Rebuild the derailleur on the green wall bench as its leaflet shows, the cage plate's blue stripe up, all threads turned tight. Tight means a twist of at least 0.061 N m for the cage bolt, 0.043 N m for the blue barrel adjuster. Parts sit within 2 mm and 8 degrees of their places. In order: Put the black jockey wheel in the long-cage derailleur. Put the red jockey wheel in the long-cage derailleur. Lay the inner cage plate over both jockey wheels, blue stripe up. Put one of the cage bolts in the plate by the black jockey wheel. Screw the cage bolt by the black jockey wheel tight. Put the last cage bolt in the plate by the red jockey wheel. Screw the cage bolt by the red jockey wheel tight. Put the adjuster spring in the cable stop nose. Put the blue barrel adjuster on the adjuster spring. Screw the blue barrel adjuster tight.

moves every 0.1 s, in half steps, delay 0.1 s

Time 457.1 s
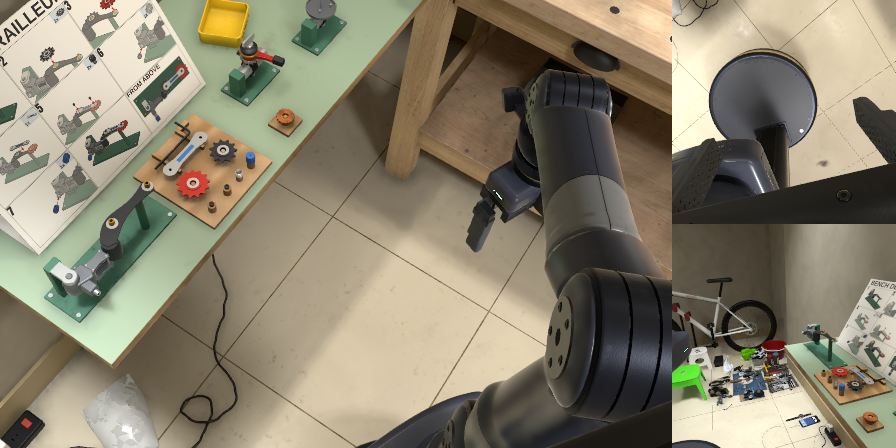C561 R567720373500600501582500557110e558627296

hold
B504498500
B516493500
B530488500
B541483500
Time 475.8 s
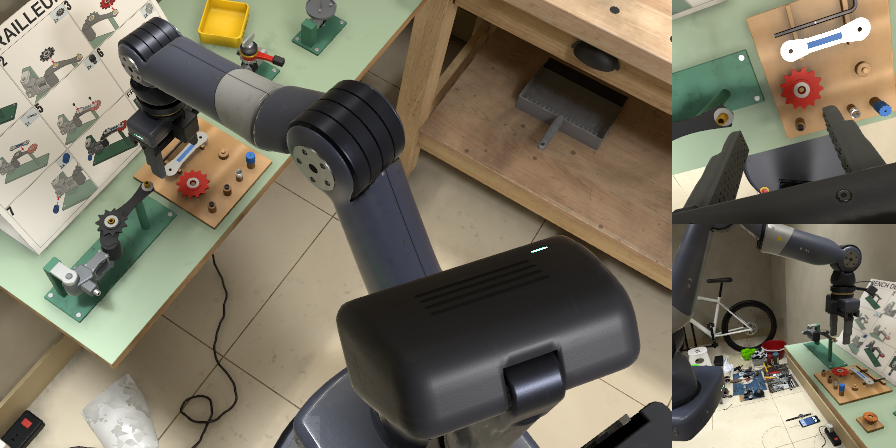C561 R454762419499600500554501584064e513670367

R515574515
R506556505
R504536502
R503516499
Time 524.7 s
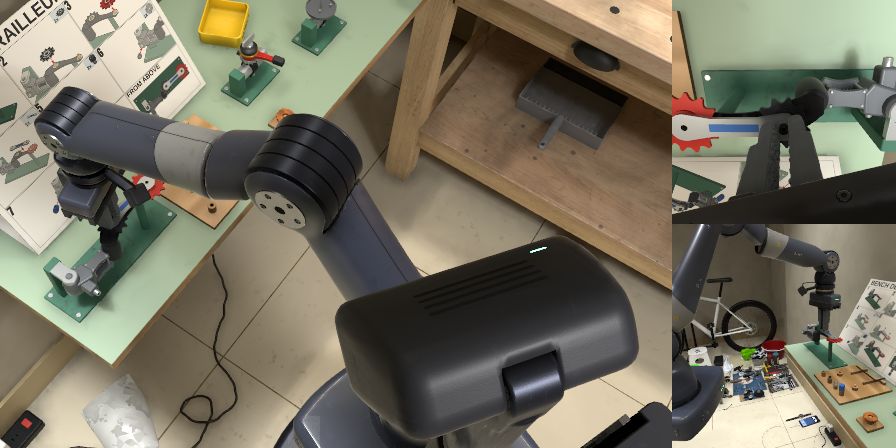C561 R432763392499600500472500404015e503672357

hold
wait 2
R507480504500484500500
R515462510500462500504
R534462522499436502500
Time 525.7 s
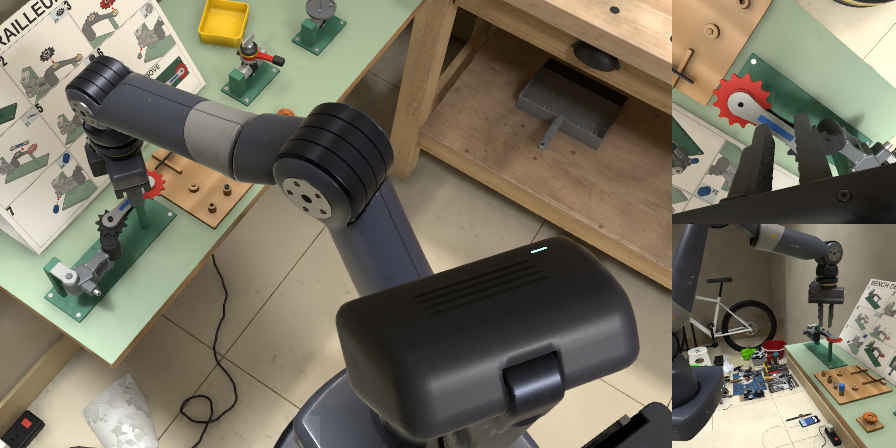C561 R444756401499600499551500414020e512668359

R558510540500400500500
R556514536500402500500
R556518536502400501500
R555522538502400501500
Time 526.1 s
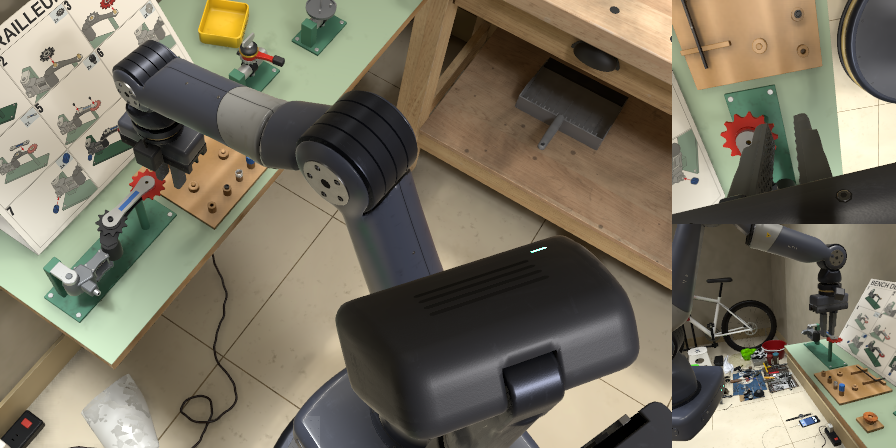C561 R456759409499600500596501473020e517666361

R553526537500400500500
R551532536501400498500
R549538532500400500500
R541544526500404500500
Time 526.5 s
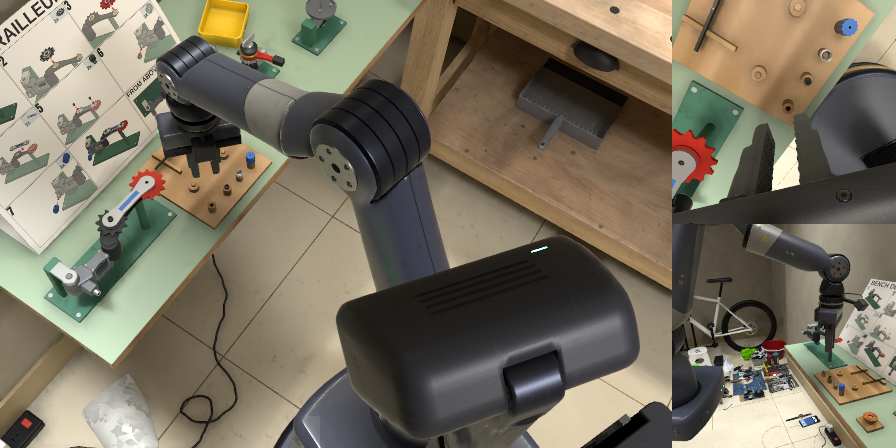C561 R465766417499600500593501538020e519666364

R531546519502414501500
R519542512502436501500
R507532504500462500500
R503518499501482498500
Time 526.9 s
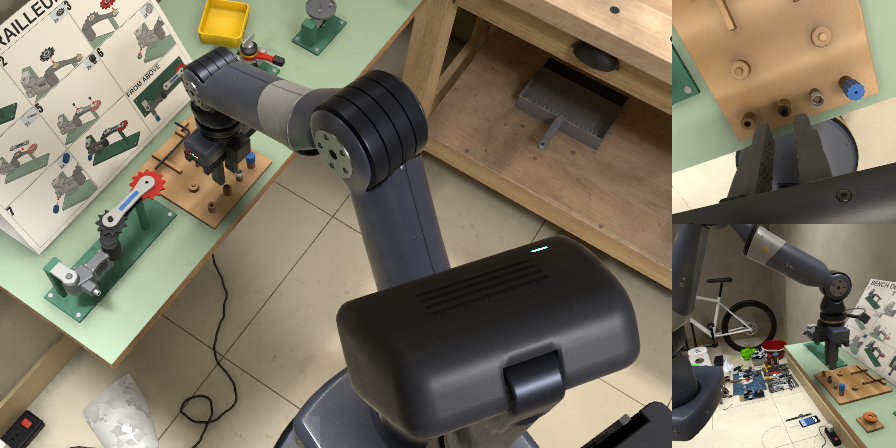C561 R471775421499600500559501581020e519668369

hold
hold
hold
hold
R500514500
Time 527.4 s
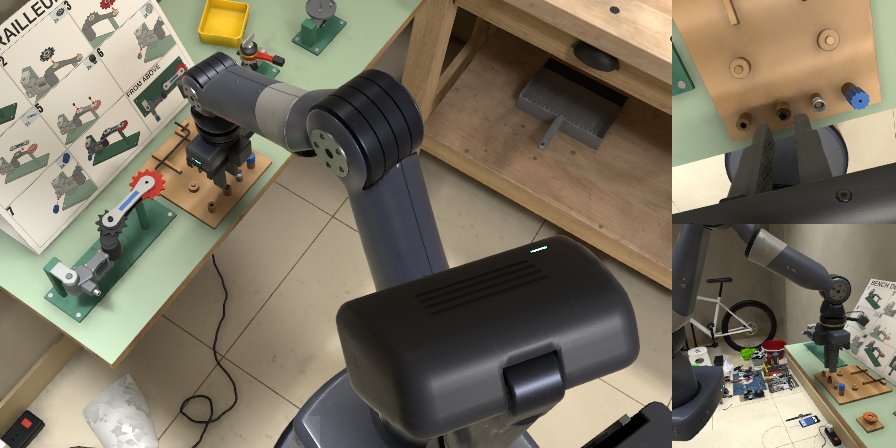C561 R471777420499600500555500584020e518669370

R500530500499500502500
R501532498
R502522501500500500500
R502512501
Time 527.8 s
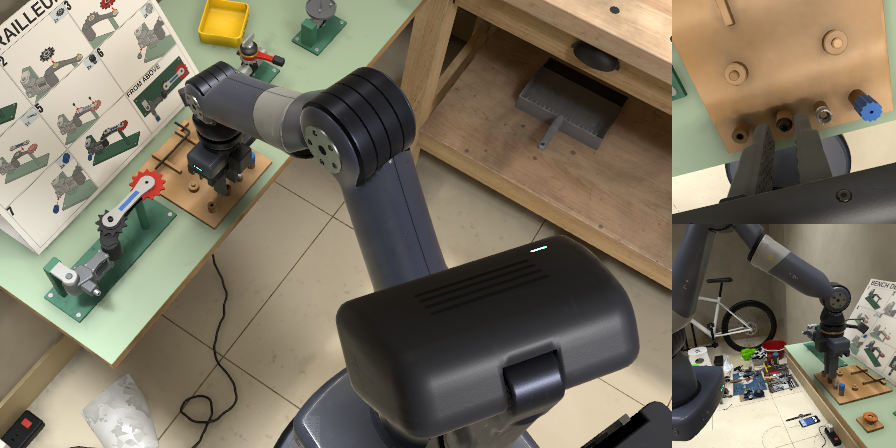C561 R471782420499600499555501584020e516671372

hold
hold
R501498498500500500481
hold
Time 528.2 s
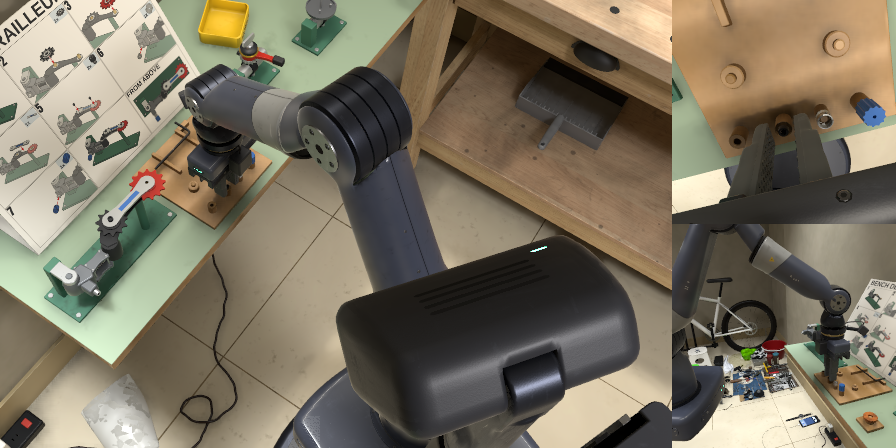C561 R471784421499600500555501584016e516672372

hold
R503498499
hold
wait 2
R500480500500486500500
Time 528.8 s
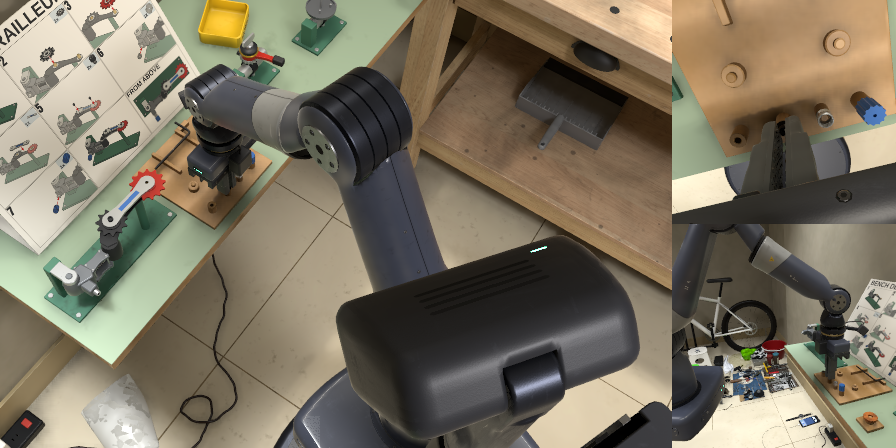C561 R471783420499600500555501584007e516672372

R498460499500466500500
R489452494499436502500
R482456491499412502500
R476458490500402500500
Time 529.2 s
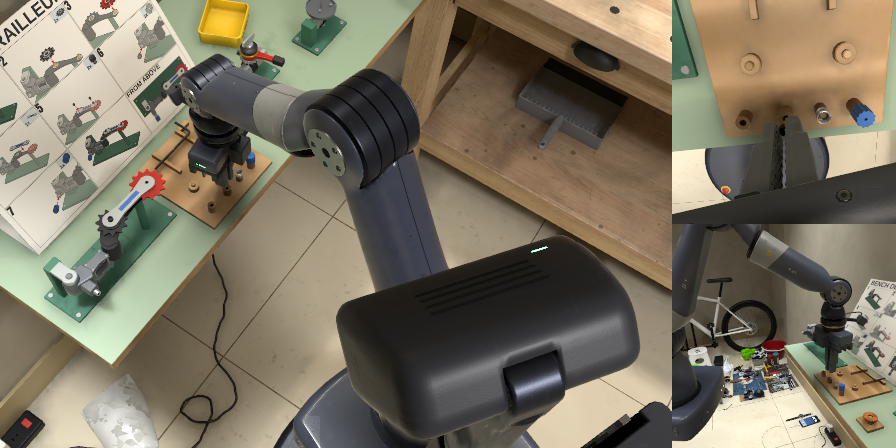C561 R469777420499600499531501595006e517670370

R473462488502402501500
R469462486502398501500
R469464486500400500500
R467466485500400500500
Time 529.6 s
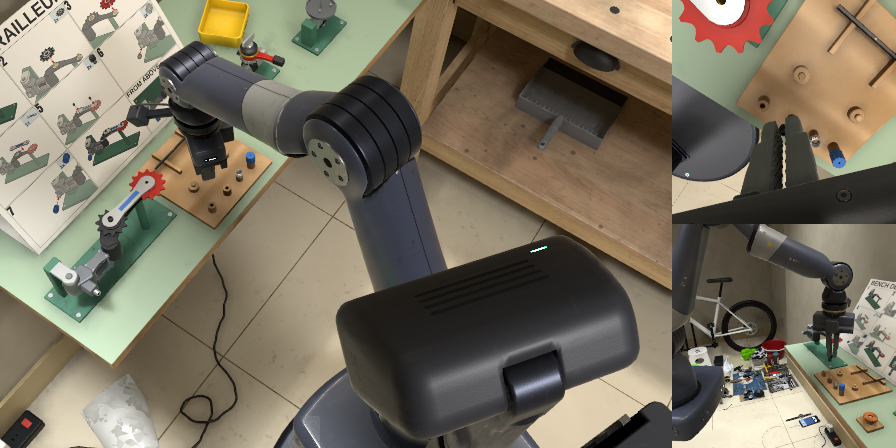C561 R462767417499600500448500586006e517668366

R467468485499400502500
R465468484499400502500
R463470485500400500500
R461472484500398500500
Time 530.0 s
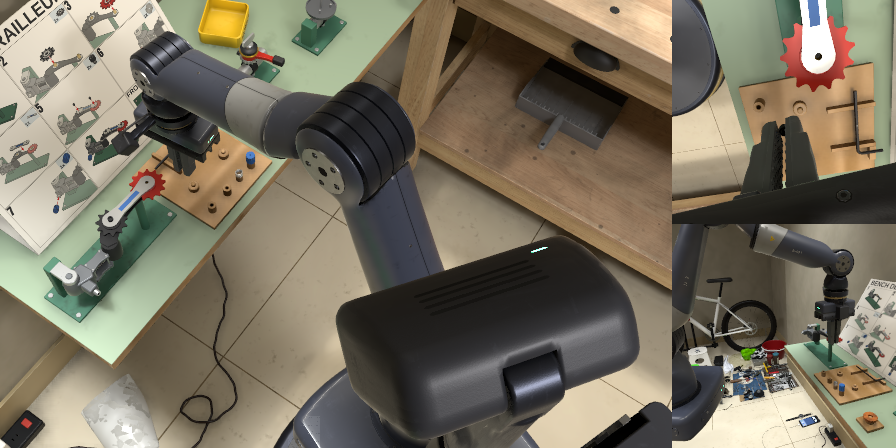C561 R456761414499600499407499536007e515668364

R464474483499400502500
R464478483499404502500
R465484484499412502500
R474494489499434502500
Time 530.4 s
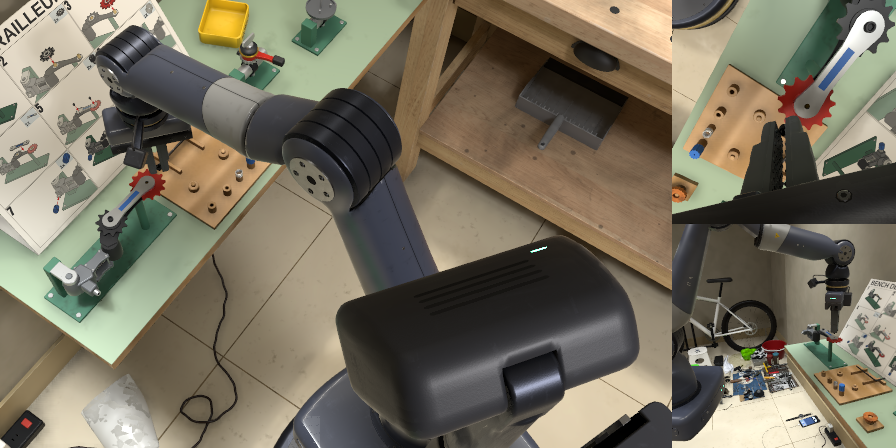C561 R446755410499600499411499454007e511670363

R486502493502456501500
R495504497502478501500
R501502498
hold
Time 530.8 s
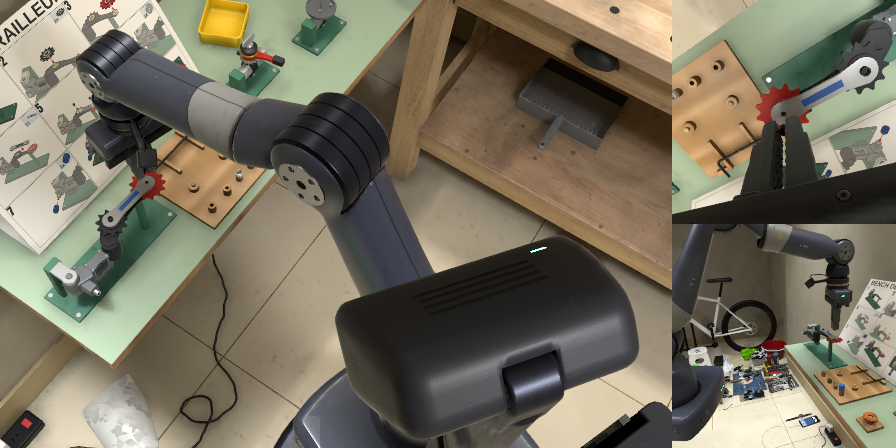C561 R443755408499600500428499431006e509670363

hold
hold
R502514501
R501530503
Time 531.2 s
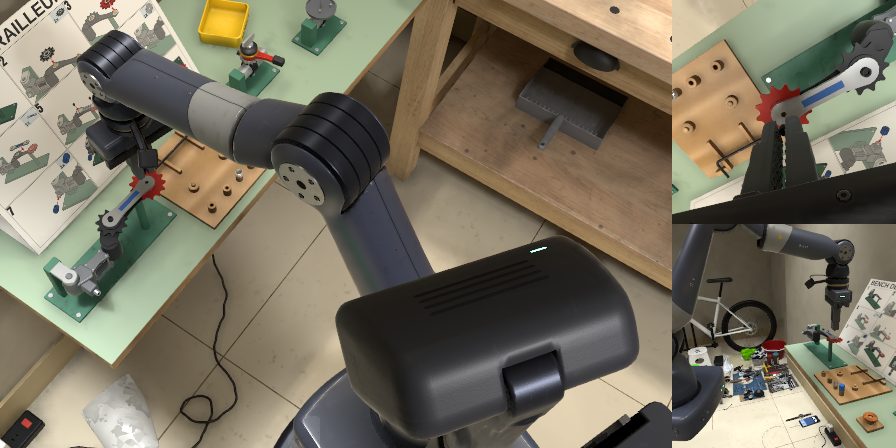C561 R443756408499600500428499431006e510670363

R501528503
R502516501
R503508499
R503506499
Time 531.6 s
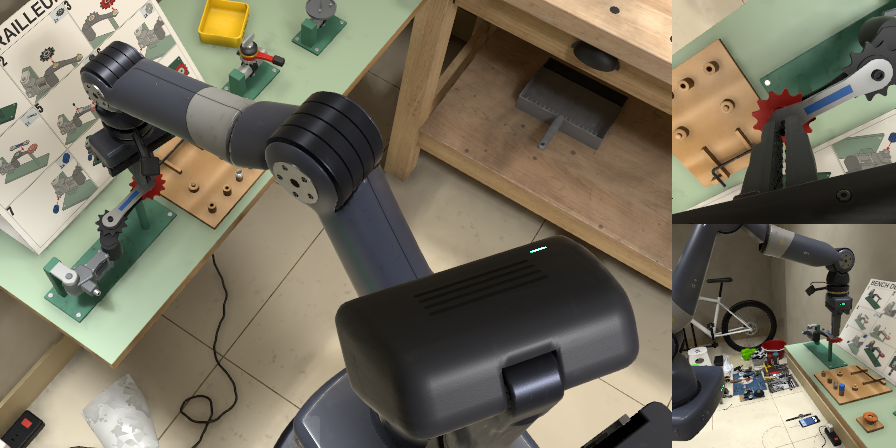C561 R443761409499600500428499431006e508672364

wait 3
R501502498
R501500498
R503500499
hold
hold
R504500497
hold
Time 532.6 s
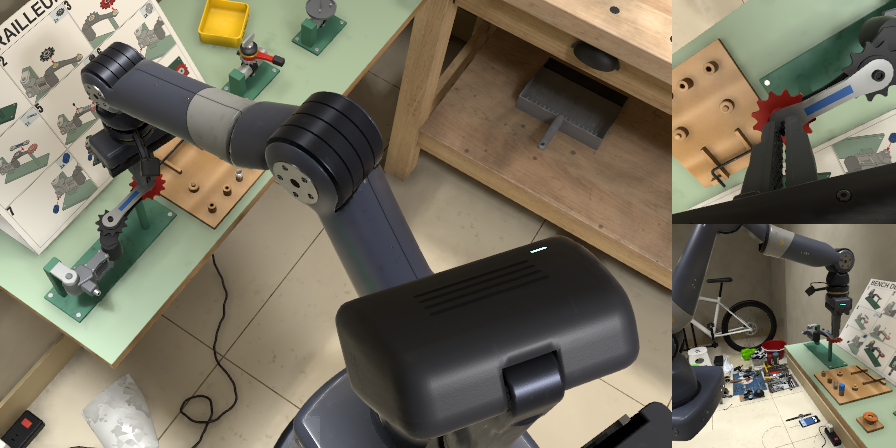C561 R443761409499600500428499431006e508672364

R502500496
R501500498
R500500500
hold
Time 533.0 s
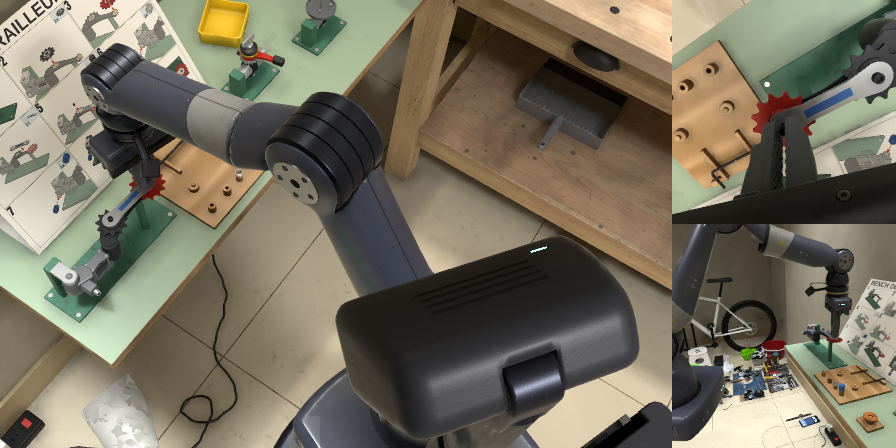C561 R443762408499600500428499431006e508672364

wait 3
R502498501
R502500501
R502502501
hold
R501500503
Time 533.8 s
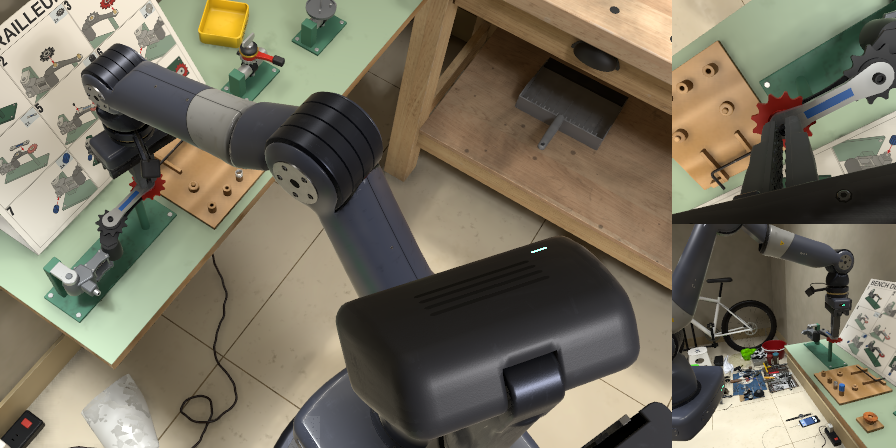C561 R443762408499600499428499431006e508672364

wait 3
R502500501500548500500
R502500501500598500500
R504500502500618500500
R504500502500618500500
